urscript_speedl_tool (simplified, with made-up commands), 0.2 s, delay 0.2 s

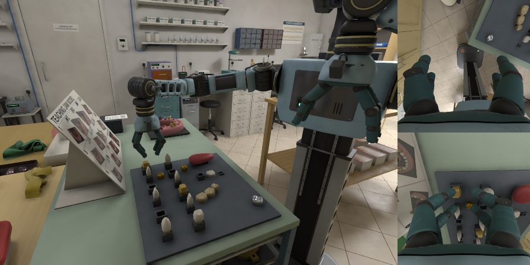R -171 328 644, 2 100 0, 93 -2 37, 27, tips 18 -22 131, 19 21 132, -19 21 131, -19 -21 131. L 275 139 392, 0 100 0, -69 0 72, 112, tips 19 66 131, 19 -66 131, -19 -66 131, -19 66 131. Base. Camera 418, 0 37 93, 100 0 0

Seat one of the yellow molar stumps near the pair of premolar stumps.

right: speedl(in_tool([-0.006, -0.007, 0.007, 0.00, 0.00, 0.00]), a=5)
right: rq_move(192)
right: set_thumb([0.000, 0.000, 0.000])
right: set_index([0.000, 0.000, 0.000])
right: set_middle([0.000, 0.000, 0.000])
right: set_ring([0.000, 0.000, 0.000])
left: speedl(in_tool([0.000, 0.000, 0.000, 0.00, 0.00, 0.00]), a=5)
left: rq_move(0)
left: set_thumb([0.000, 0.000, 0.000])
left: set_index([0.000, 0.000, 0.000])
left: set_middle([0.000, 0.000, 0.000])
left: set_ring([0.000, 0.000, 0.000])
set_base([0.000, 0.000, 0.00])
